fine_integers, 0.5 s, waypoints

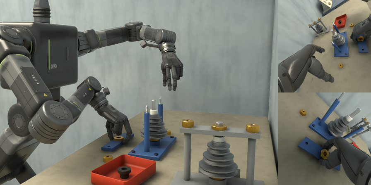R 321 3 817, 3 0 -100, 100 -2 3, 37, tips 15 21 124, 24 73 125, 5 73 125, -10 43 56, -22 42 51. L 461 192 1003, 0 -1 -100, -50 87 -1, 96, tips 15 12 123, 23 -104 125, 6 -106 126, -10 -40 66, -21 -39 59. Base. Camera 781 -1010 1168, -34 93 -15, 94 35 -1
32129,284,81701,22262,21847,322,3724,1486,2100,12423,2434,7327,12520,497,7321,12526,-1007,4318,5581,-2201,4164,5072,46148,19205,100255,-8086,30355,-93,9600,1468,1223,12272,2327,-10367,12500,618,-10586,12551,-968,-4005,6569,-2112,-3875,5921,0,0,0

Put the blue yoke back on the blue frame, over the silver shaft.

32140,344,85951,22258,21845,344,2232,2008,6743,10284,2123,4699,11645,511,4809,11433,-1018,4341,5569,-2134,4179,5141,46141,19203,100260,-8085,30353,-98,6333,1477,-1142,12472,2401,-8837,12535,613,-8551,12548,-970,-4004,6549,-2086,-3879,5928,-34,24,1
